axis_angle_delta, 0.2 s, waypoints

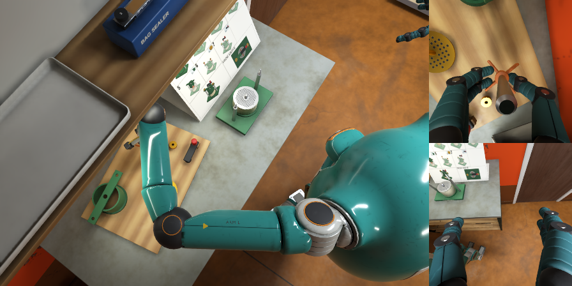R 320 -375 313, 66 25 -71, 35 -94 0, 126, tips 0 -75 146, 12 74 147, -12 74 147. L 537 458 79, 9 27 -96, 100 2 10, 24, tips 0 21 145, 12 -19 146, -12 -22 146. Base. Camera 159 435 1048, 25 -17 -95, -58 -81 -1

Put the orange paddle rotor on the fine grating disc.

right position: 0.0 0.0 0.0; thumb: 0.0 0.0 0.0; index: 0.0 0.0 0.0; middle: 0.0 0.0 0.0
left position: 0.0 -4.9 1.7; rotation: -0.54 -0.75 -0.39 10.3; gripper: 0.9; thumb: 0.0 -0.6 -0.2; index: 0.0 0.5 -0.2; middle: 0.0 0.4 -0.1
